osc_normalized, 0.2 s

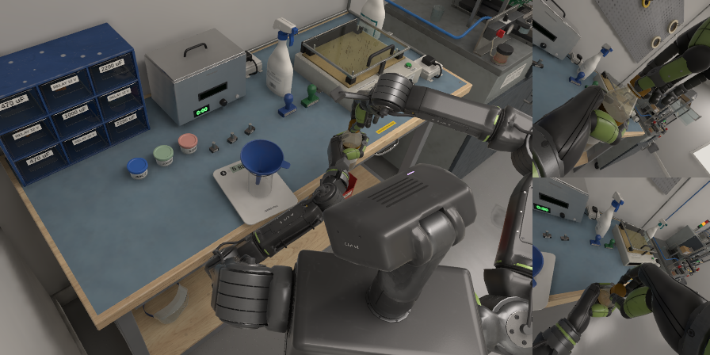R 530 8 264, 1 0 -100, 100 8 1, 13, tips 26 40 121, 21 76 126, 2 61 125, -12 59 122, -27 61 109. L 576 -24 188, 63 -77 -1, -77 -63 -9, 0, tips 19 -40 118, 20 -50 121, 5 -41 118, -11 -46 119, -28 -58 108. Camera -297 184 1004, 65 3 -76, 10 -99 5

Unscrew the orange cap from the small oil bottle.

[-0.028, 0.015, 0.002, 0.007, -0.004, 0.002, 1.00, 0.000, 0.000, 0.000, 0.000, 0.000, 0.000, 0.002, -0.018, -0.014, 0.000, 0.000, 0.000, 0.000, 0.000, 0.000, -0.002, 0.007, 0.001, 0.000, 0.000, 0.000, 1.00, 0.000, 0.000, 0.000, 0.000, 0.000, 0.000, 0.000, 0.000, 0.000, 0.000, 0.000, 0.000, 0.000, 0.000, 0.000]
